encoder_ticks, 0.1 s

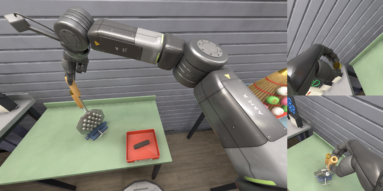R joints 112 -6 -82 71 -96 65 -110, 455 248 412, -16 37 -91, 93 36 -1, 18, tips 15 29 124, 24 62 125, 6 63 125, -10 43 56, -22 42 51. L joints 14 76 39 112 69 -90 0, 392 527 430, 31 26 -91, -95 8 -30, 17, tips 15 -31 123, 23 -63 125, 7 -62 125, -10 -43 56, -22 -42 50. Torso joints 292. Base. Camera 98 -4 626, 74 -8 -66, -10 -100 1
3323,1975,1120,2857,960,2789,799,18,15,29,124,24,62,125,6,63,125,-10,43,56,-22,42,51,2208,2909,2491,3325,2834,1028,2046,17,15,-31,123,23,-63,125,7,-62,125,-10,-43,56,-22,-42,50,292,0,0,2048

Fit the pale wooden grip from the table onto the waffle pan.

3338,1974,1096,2860,974,2777,802,3,17,47,119,22,52,122,6,56,122,-10,43,56,-22,42,51,2207,2909,2490,3325,2834,1028,2046,2,17,-47,118,22,-55,122,6,-55,121,-10,-43,56,-21,-42,50,292,0,0,2048
